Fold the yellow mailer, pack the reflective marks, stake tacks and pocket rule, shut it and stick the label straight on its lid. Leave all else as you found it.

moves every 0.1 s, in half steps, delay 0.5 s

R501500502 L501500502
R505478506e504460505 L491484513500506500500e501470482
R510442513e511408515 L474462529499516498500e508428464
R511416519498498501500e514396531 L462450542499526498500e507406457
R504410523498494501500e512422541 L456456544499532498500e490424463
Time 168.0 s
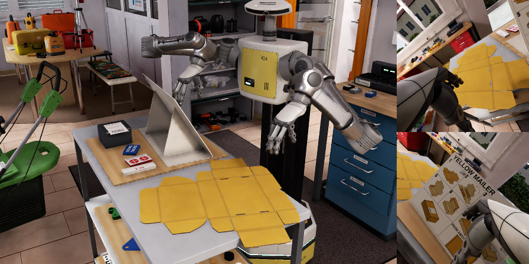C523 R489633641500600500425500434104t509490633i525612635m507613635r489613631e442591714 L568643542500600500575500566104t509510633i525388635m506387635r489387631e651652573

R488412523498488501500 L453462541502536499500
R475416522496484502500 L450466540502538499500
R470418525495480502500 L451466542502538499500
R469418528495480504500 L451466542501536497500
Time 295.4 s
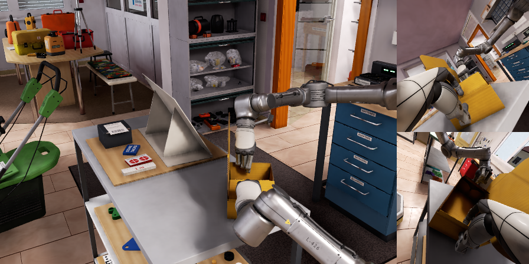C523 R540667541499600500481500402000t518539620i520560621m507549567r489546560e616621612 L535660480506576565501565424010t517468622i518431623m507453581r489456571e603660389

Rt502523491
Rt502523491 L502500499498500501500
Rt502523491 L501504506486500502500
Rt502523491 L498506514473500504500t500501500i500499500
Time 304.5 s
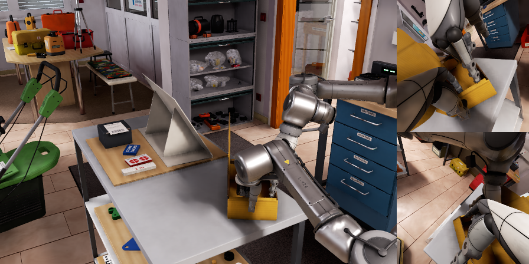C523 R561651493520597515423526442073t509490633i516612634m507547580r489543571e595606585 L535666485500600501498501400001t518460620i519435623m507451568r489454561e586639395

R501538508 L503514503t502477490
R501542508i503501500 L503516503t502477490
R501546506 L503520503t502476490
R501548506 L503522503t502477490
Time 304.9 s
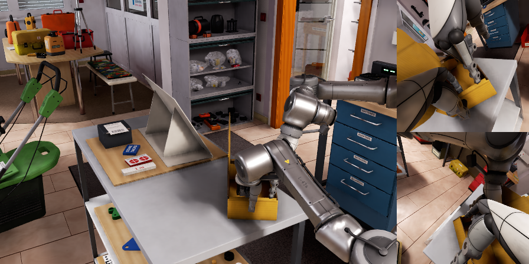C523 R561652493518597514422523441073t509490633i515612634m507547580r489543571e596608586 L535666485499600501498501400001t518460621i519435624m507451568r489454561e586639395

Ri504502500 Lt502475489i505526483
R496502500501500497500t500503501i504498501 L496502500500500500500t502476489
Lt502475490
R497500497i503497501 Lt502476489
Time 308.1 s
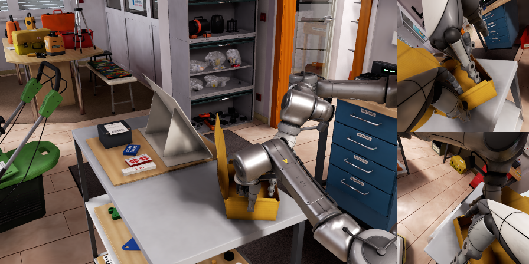C523 R561650492523596517422529444073t509490633i517612634m507547580r489543571e594604583 L535666485500600502498502400005t517464621i518432624m507453572r489455564e586639396

Lm500500503
Li500501500r500500501
hold
hold
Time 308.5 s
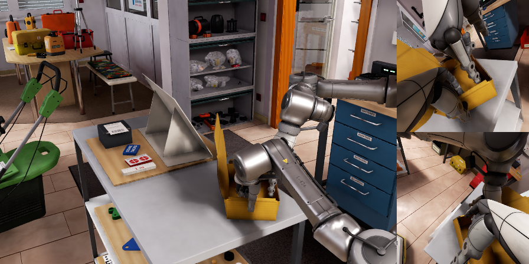C523 R561650492523596517422529444073t509490633i517612634m507547580r489543571e594604583 L535665485500600502498502400006t517465622i518432624m507453575r489456568e586639396

hold
Lm500500503
Lr500500501
hold
Li500501499m500499503
L502504499
L501510497
L501514497t500496499i501506498
L501514497502500499500t500496499m500500502r500500499
L501514497504500498500r500500498
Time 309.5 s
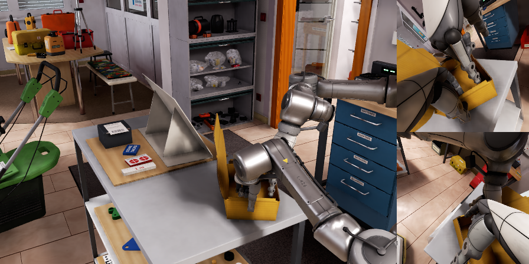C523 R561650492523596517422529444073t509490633i517612634m507547580r489543571e594605583 L535665485500600502498502400006t517465622i518432624m507454576r489456570e586639396

L500514496504500498500t500496499m500500502
L500512496504500498500t500495499i501505498
Lt500494499i501506498m500500502r500500499
Lt500493499r500500499
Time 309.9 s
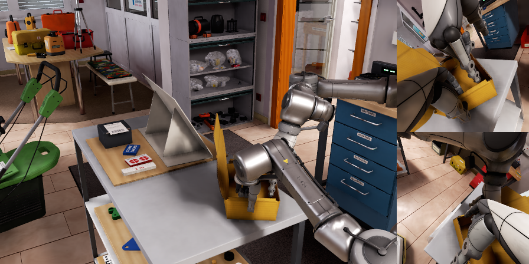C523 R561649493523596517422529444073t509490633i517612634m507547580r489543571e594605583 L534666485500600502498502400005t517464621i518432623m507453575r489456570e586639396

hold
Lt500492498i501508497m500500501r500500499
Lt500491498
Lt501490497i502509496r500499499
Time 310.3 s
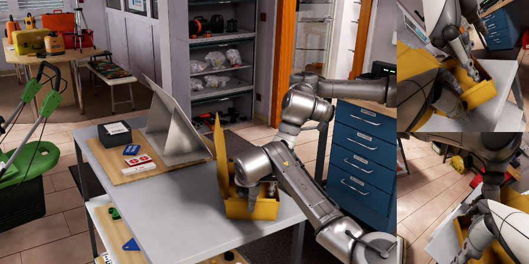C523 R561650493523596517422529444073t509490633i517612634m507547580r489543571e594605583 L534666485500600506497506400005t517464621i518434623m507453574r489456568e587640395

Lt501489497i502510496r500499499
Lt501489497m500501501
Lt501488496i502511495r500500499
Lt501487496i502512495m500501500
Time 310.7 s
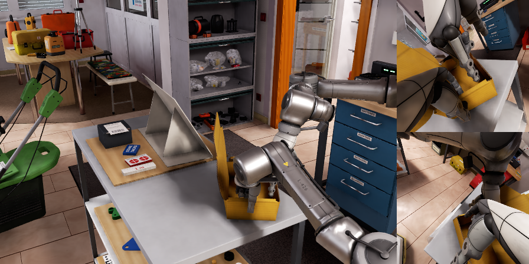C523 R561650493523596517422529444073t509490633i517612634m507547580r489543571e594605583 L534666485500600506497506400004t517464621i518434623m507452573r489456567e587640395

Lt501486496r500500499
Lt501486495i502513494r500500499
Lt501485495
Lt501484495i502514493m500501500r500500499
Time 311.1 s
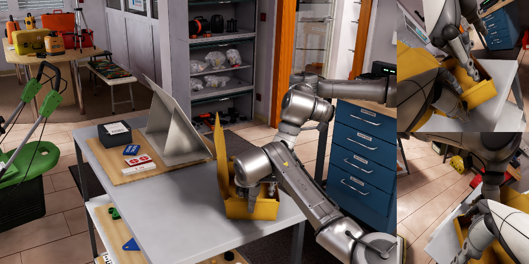C523 R561650492523596517422529444073t509490633i517612634m507547580r489543571e594605583 L534666485500600505498505400004t517463621i519435623m507452573r489455566e587640395

Lt502484495
Lt502483494i503515492m500501499
Lt502482494i503516492r500500499
Lt502482494
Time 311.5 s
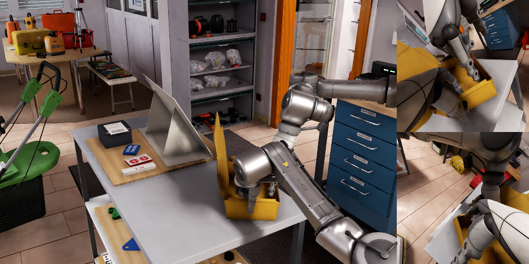C523 R561650492523596517422529444073t509490633i517612634m507547580r489543571e594605583 L534666485500600505498505400004t518463621i519435623m507452572r489455565e587640395

Lt502481494i504517491r500499499
Lt502481493i504518490
Lt502481493i503520489
Lt502481492i498520488m500500499r500500499
Lt503480492
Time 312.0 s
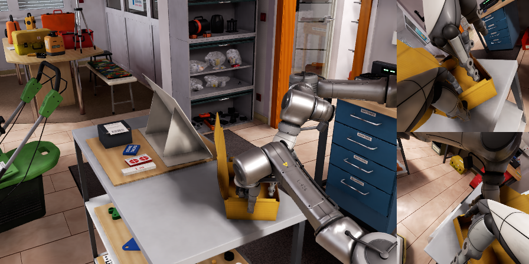C523 R561650493523596517422529444073t509490633i517612634m507547580r489543571e594605583 L534666485500600505497505400003t518463621i519435623m507452571r489455564e587640395

Lt503479491i501520488
Lt503478491
Lt503477490i504521488
Lt503477490m500500499r500499499
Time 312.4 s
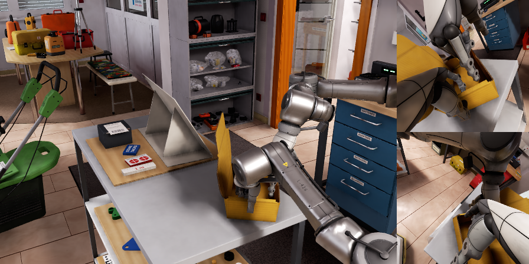C523 R561650492523596517422529444073t509490633i517612634m507547580r489543571e594605583 L534666485500600506498506400001t518461621i524436623m507452570r489454563e587640395

Lt504476490i504522487
Lt503476489
Lt504475489i505523486
Lt504474488r500500499
Lt504474489i505523486m500499499
